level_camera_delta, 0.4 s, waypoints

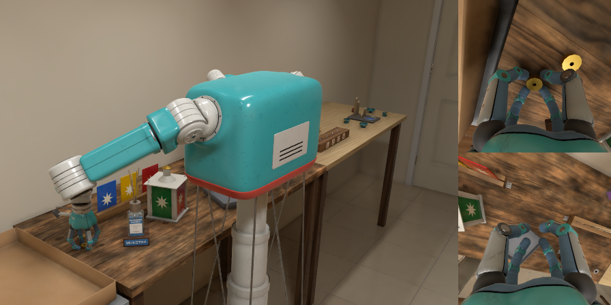R -91 561 1871, -26 95 18, 86 14 49, 24, tips 0 -19 123, 19 0 123, 0 19 123, -19 0 123. L -444 817 1370, 0 100 1, -61 -1 79, 28, tips 0 21 122, 21 0 122, 0 -20 122, -20 0 122. Base. Camera 829, 1 33 94, 100 -3 0

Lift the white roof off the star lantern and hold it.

R500500500500500500501i500500500m500500501r500500500 L501364500511518526522t500510501i510500501m500488501r489500501 B500500500
